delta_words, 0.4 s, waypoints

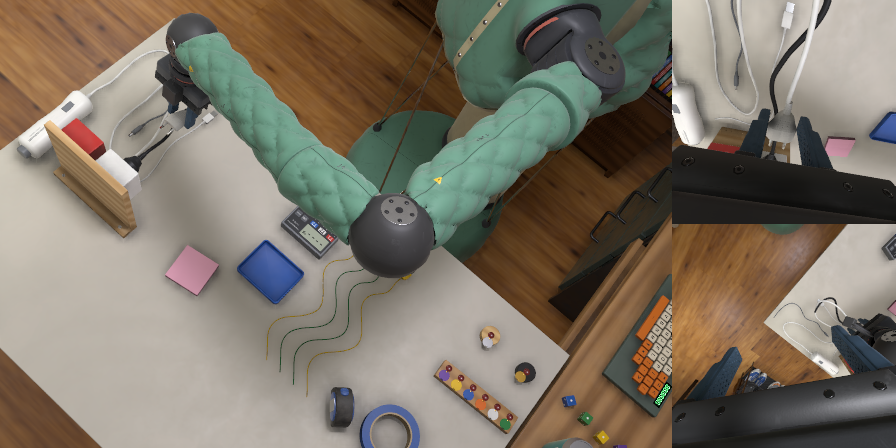R -16 938 954, 0 100 0, 24 0 -97, 110. L -98 1228 706, -11 99 -13, 75 0 -66, 34. Camera 1388, 15 92 37, 99 -16 0

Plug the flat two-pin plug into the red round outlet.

R left 1 down 1 L left 90 down 3 away 5 ccw 1 close 34
